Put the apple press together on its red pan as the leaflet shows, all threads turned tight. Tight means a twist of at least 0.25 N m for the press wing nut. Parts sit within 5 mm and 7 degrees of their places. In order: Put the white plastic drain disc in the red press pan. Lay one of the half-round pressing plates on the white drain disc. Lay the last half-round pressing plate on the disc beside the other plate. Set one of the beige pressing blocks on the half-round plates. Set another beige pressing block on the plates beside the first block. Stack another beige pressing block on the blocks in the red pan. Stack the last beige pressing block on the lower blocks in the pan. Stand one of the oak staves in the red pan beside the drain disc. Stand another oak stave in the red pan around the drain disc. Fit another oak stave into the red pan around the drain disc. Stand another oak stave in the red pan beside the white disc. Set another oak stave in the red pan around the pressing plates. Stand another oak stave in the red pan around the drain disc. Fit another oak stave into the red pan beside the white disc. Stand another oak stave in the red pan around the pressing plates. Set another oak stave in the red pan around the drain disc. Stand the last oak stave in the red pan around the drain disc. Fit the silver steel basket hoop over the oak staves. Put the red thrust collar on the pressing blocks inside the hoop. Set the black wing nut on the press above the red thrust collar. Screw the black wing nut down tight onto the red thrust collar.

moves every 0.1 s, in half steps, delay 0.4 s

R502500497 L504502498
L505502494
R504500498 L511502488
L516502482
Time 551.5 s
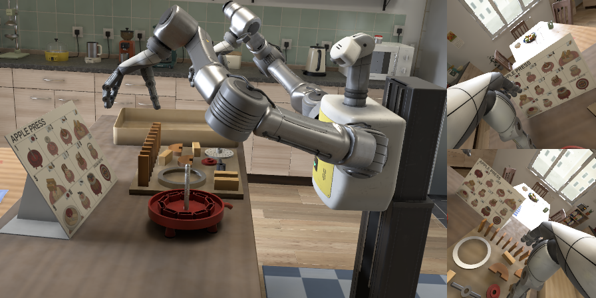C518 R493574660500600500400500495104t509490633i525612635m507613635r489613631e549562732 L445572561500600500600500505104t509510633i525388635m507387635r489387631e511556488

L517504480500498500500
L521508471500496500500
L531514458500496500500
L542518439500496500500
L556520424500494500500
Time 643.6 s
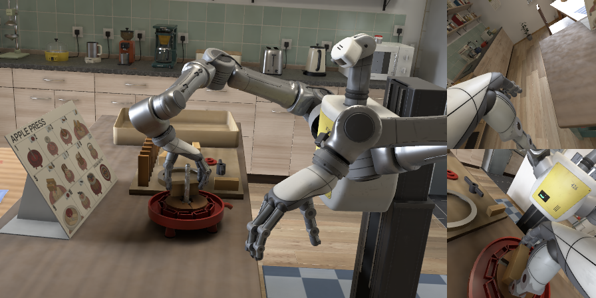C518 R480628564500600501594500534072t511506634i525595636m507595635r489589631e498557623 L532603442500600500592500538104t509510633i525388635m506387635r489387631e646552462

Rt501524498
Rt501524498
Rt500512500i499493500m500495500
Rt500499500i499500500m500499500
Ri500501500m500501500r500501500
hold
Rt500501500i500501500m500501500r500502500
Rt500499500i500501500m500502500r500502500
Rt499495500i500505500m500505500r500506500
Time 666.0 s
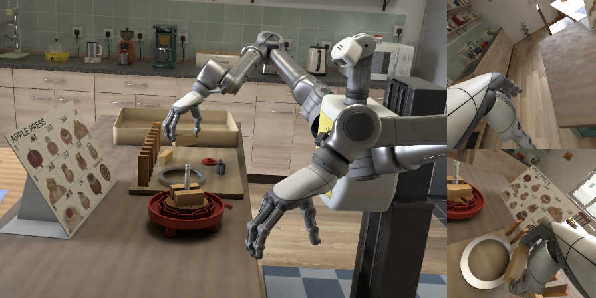C518 R473615637500600500411500454072t511507634i525596635m506596635r489590631e541548722 L532603443500600500592500538104t509510633i525388635m506387635r489387631e645552461

R501480428502540501500t500524498
R500480430500540500500t500524498
R501480428500540500500t500524498
R501482428500540500500t500524498
R502480427500540500500t500524498e471456391
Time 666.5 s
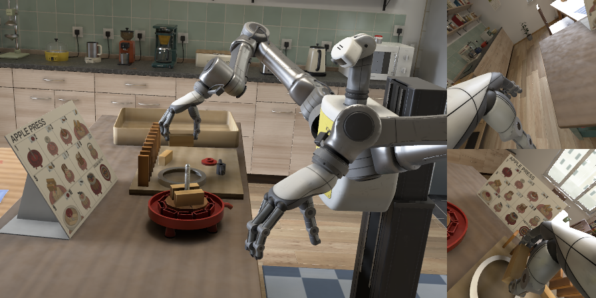C518 R472610619500600500401500489072t511507634i525596635m506596635r489590631e526538703 L532603443500600500592500538104t509510633i525388635m506387635r489387631e645552461

R504480428502540501500t500524498e479458387
R504480428502540501500t500524498e483464388
R502480430500538500500t500524498e488472392
R502480430500538500500t500524498
R504480431502540501500t499524498
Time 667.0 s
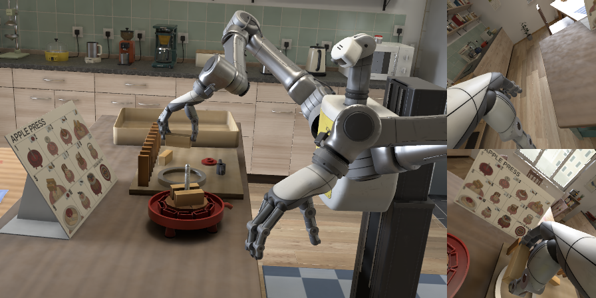C518 R472604601500600499403500525072t511507634i525596635m506596635r489590631e517528676 L532603443500600500592500538104t509510633i525388635m507387635r489387631e645552461

R506482432502540501500t499524498
R505480429500540500500t499524498i500485500
R507482430500538500500t499524498
R507484430500538500500t499524498
R506494432500540500500t499524498
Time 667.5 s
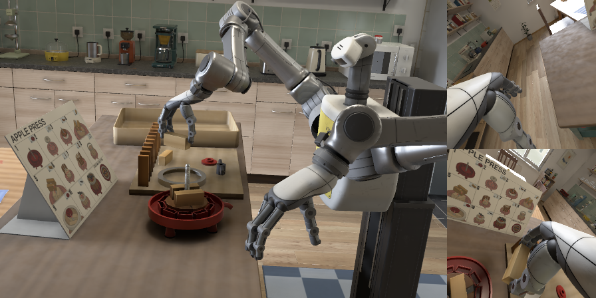C518 R472599583500600500419500558072t511507634i525596635m506596635r489590631e515522649 L532603443500600500592500538104t509510633i525388635m507387635r489387631e645552461

R507508433500540500500t499524498e522510389
R507526440500538503500t499524498e528512391
R507540450500534503500t499524498e519524407
R505550466499526502500t500524498e498538439
R502550484499516502500t500524498e481540471
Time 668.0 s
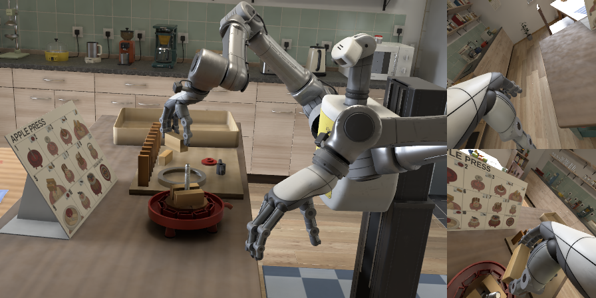C518 R473596565501600500444501583072t511507634i526596636m507596635r489590631e517524622 L532603442500600500592500538104t509510633i525388635m506387635r489387631e645552462

R501540496500508500500t500524498e476534492
R502528501500504500500t500524498
R503528502t500524498
R503538502t500524498
R502542501t500524498
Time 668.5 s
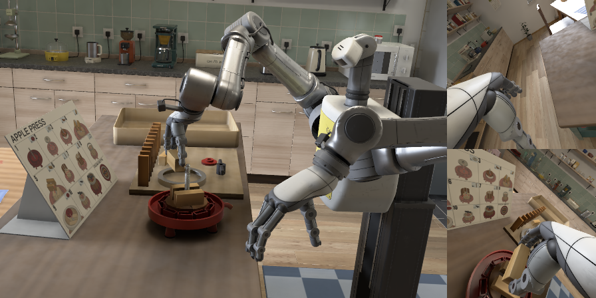C518 R474607555499600500466500594072t511507634i526596636m507596635r489590631e517532608 L532603442500600500592500538104t509510633i525388635m506387635r489387631e645552461

R502536501t500524498
R503524502t500524498
R503512502t500524498m500490500
Rt500524498
Rt500524498
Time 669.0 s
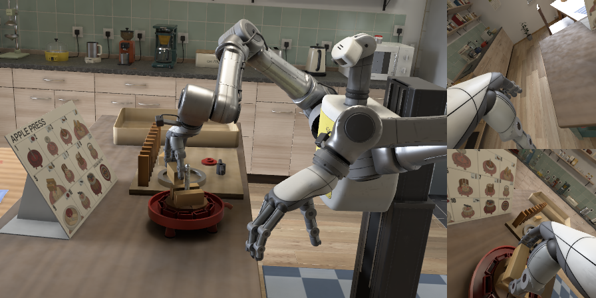C518 R474615555499600500467500594072t511507634i526596636m507596635r489590631e515536607 L532603442500600500592500538104t509510633i525388635m506387635r489387631e645552462

Rt500524498
Rt500524498i498486500
Rt500524498
R501500506t500524498m499490499
R501500508t500524498
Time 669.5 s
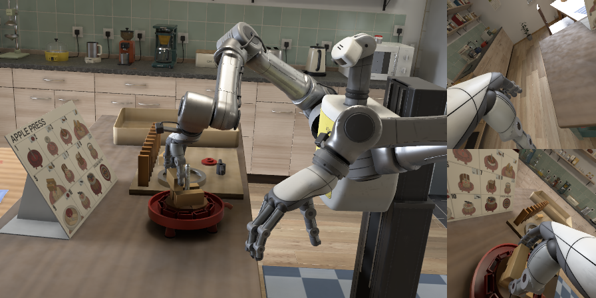C518 R474618555499600500467500594072t511507634i526596636m507596636r489590631e514537607 L532603442500600500592500538104t509510633i525388635m506387635r489387631e645552462

Rt500524498
Rt500524498i499485499
Rt500524498
Rt500524498
R506502502t500524498
R512504504501502498500t500524498i499486500
R516508505t500524498
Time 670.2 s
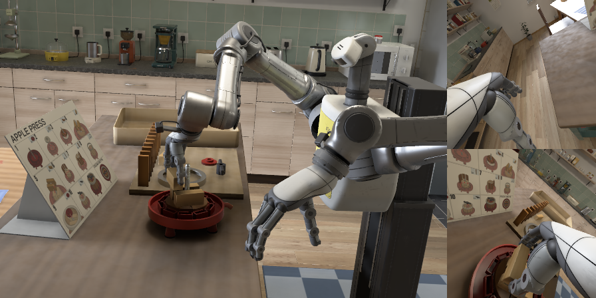C518 R474618556499600500467500594072t511507634i525595636m507596636r489590631e514536608 L532603442500600500592500538104t509510633i525388635m506387635r489387631e645552462

R516514505t500524498
R512516504t500524498
R506514502500500497500t500524498
R502510501t500524498
Rt500524498
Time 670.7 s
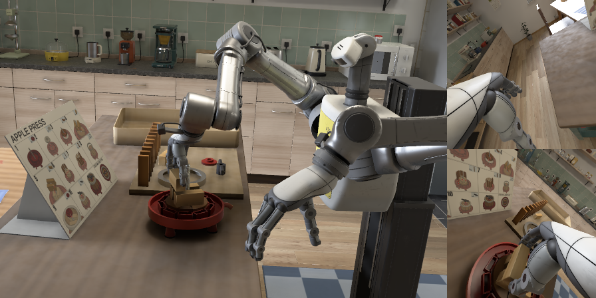C518 R476619556500600501467499595072t511507634i525596635m507596636r489590631e514536608 L532603442500600500592500538104t509510633i525388635m506387635r489387631e645552462

Rt500524498
Rt500524498
Rt500522498i499487500m500491499
Rt500510500i500494500m500496500
Rt500499500i500501500m500500501
Rm500501500r500501500
Ri500501500
Rt500500501i500501500m500501499r500502500
R503502502t500499500i500502500m500502500r500503500
Rt499494500i500505500m500506500r500507500
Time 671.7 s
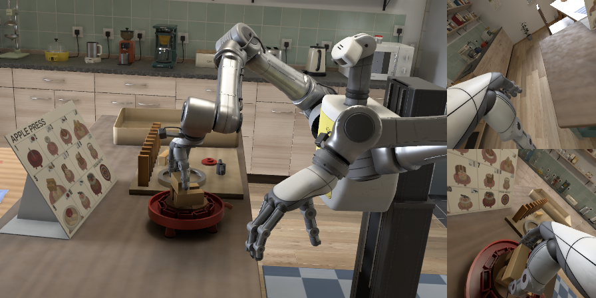C518 R476621556501600501467500595076t511505634i526597635m507598636r489591631e513537608 L532603442500600500592500538104t509510633i525388635m506387635r489387631e645552461

Rt499493499i500506500m500506500r500511500
Rt499495500i499504500m500503500r500510500
hold
R502492501
R502480501t500501500
R502462504
R502446507
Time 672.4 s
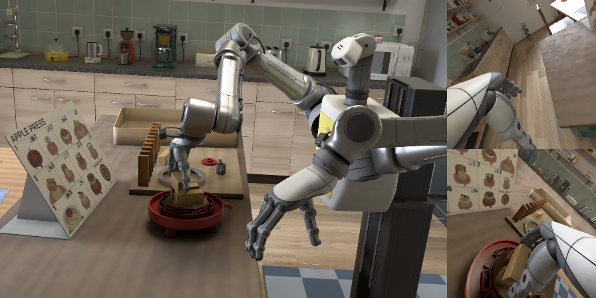C518 R477621557501600501467500595090t510498634i525604635m507604636r489603631e513537608 L532603442500600500592500538104t509510633i525388635m506387635r489387631e645552461

R499438522499504502500e527456510
R495438541500508500500e540442513
R491450563502510501500e542440521
R487472582500512500500e519456541
R484498595500514500500e499474559
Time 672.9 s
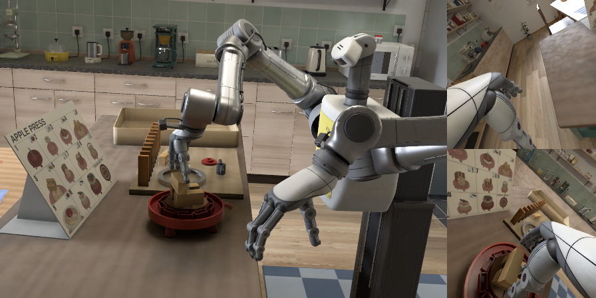C518 R476612557501600500467500595089t510499634i525604635m507603636r489604631e517531610 L532603442500600500592500538104t509510633i525388635m506387635r489387631e645552462

R480516605500516500500e486486569
R479526609502516501500e483492570
R482526609502516501500e483494570
R483526607502516501500e486498569
R483526607500516500500e487500568
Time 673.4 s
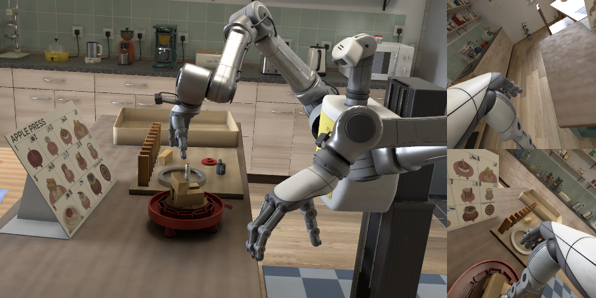C518 R473605576501600500478500597089t510499634i525604635m507603636r489604631e521521622 L532603442500600500592500538104t509510633i525388635m506387635r489387631e645552461

R482526609500516500500
R480526607500516500500
R483528607502516501500
R481526606502516501500e488518573
R483526607502516501500e488522573
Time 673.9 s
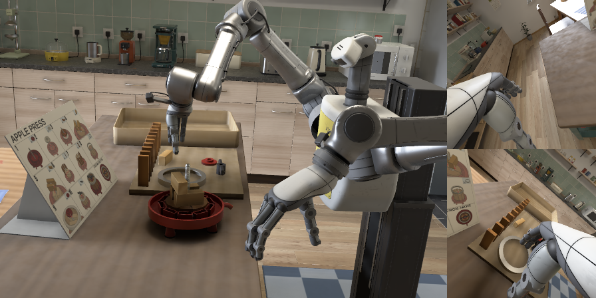C518 R467611604501600499492501600089t510499634i525604635m507603636r489604631e518519641 L532603442500600500592500538104t509510633i525388635m506387635r489387631e645552462

R483526607502516501500
R481526606502516501500
R481526606500516500500
R483526604500516500500
R481526603502514501500
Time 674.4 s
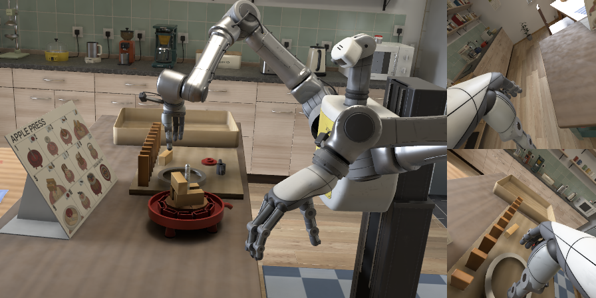C518 R462618631500600500506500600089t510499634i525604635m507603636r489604631e515523660 L532603443500600500592500538104t509510633i525388635m506387635r489387631e645552462

R484526593502512501500e497530555
R487526578502510501500e494536555
R492528558502508501500
R495530536e491530528
R498528516e491524516
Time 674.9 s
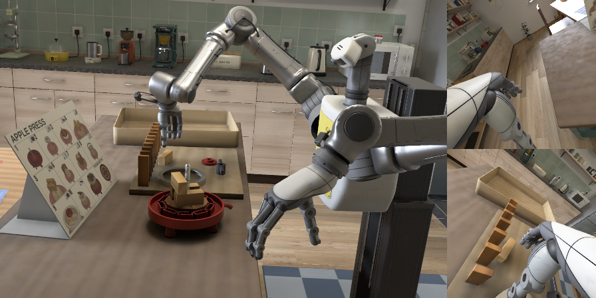C518 R457624659501600499520501598089t510499634i525604635m507603636r489604631e515530676 L532603443500600500592500538104t509510633i525388635m506387635r489387631e646552462

R502522504e491518506
R501512498
hold
hold
hold
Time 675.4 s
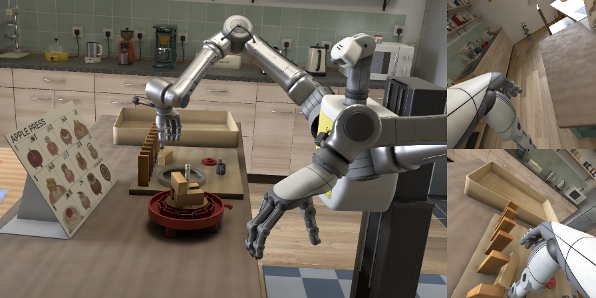C518 R454632670500600500524500597089t510499634i525604635m507603636r489604631e514536684 L532603443500600500592500538104t509510633i525388635m506387635r489387631e646552462

hold
hold
R504500495
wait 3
R502508497t500498500i500502500m500502500r500502500
R502516497
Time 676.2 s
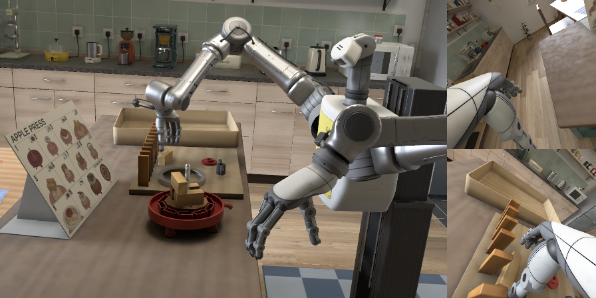C518 R454632670500600500524500597089t510499634i525604635m507603636r489604631e513537684 L532603443500600500592500538104t509510633i525388635m506387635r489387631e645552462

R502526497
R501530498
R503534500
R503532500
R501524498
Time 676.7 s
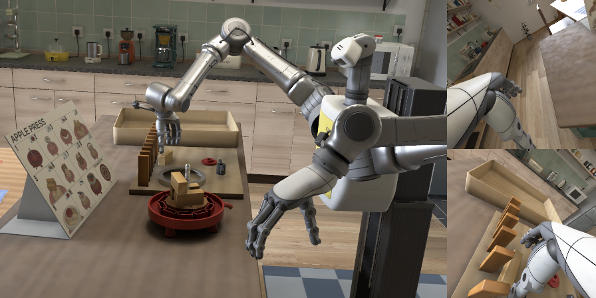C518 R454635669500600500524500597093t510497634i525606635m507605636r489606631e512538683 L532603443500600500592500538104t509510633i525388635m506387635r489387631e645552462

R502516497
R502510497
hold
R503500500
hold
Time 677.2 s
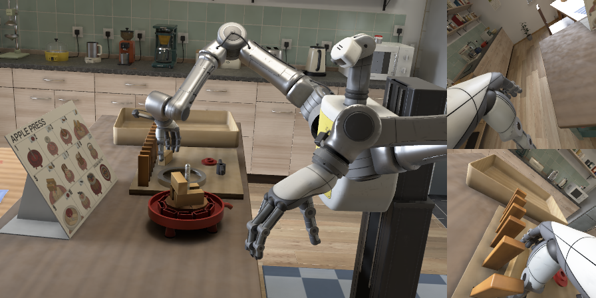C518 R454642669500600500524500597093t510497634i525606635m507605636r489606631e510542683 L532603443500600500592500538104t509510633i525388635m506387635r489387631e646552462

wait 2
Rt500502500i500497500m500497500r500497500
Rt501506500i500493500m500494500r500493500
Rt501508500i500491500m500491500r500491500
Rt502510500i500490500m500490500r500490500
Rt502510500i500495500m500495500r500495500
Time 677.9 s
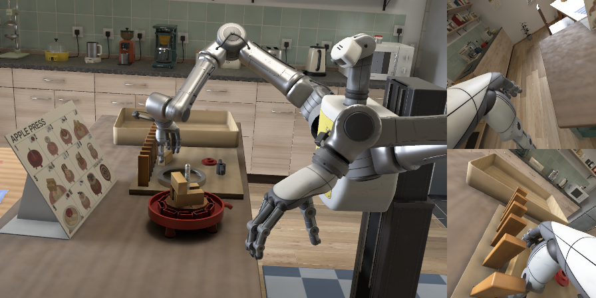C518 R455643669500600500524500597091t510497634i525605635m507605636r489605631e510542683 L532603443500600500592500538104t509510633i525388635m506387635r489387631e646552462

Rt499500500i501500500m500500499r500495500
Rt500508500i500496500m500498499
Rt500517499i499490500m500495499
Rt501524499i499487500m500493500
Rt501522499i499487500
